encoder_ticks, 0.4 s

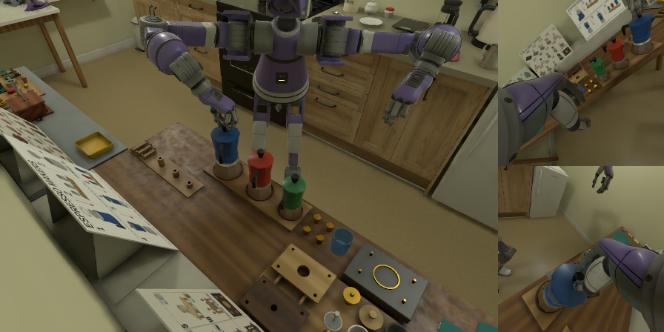R joints 144 65 -113 109 127 -59 -44, 450 -185 233, -3 1 -100, 21 98 0, 16, tips 14 30 124, 23 60 125, 7 62 124, -10 43 55. L joints 133 83 -85 105 108 -74 -16, 459 340 304, 0 0 -100, -77 64 0, 34, tips 15 -22 124, 24 -71 125, 6 -72 126, -10 -40 66. Torso joints 415. Base. Camera 1257 -23 832, -71 -7 -70, -10 100 0
3681,2782,759,3287,3488,1376,1552,16,14,30,124,23,60,125,7,62,124,-10,43,55,3565,2996,1085,3246,3276,1201,1864,34,15,-22,124,24,-71,125,6,-72,126,-10,-40,66,415,0,0,2048

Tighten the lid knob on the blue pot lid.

3787,2845,681,3520,2989,1460,2426,1,18,49,118,22,50,121,6,53,121,-10,43,55,3566,2995,1085,3246,3275,1201,1865,35,15,-21,124,24,-71,125,6,-72,126,-10,-40,65,415,0,0,2048
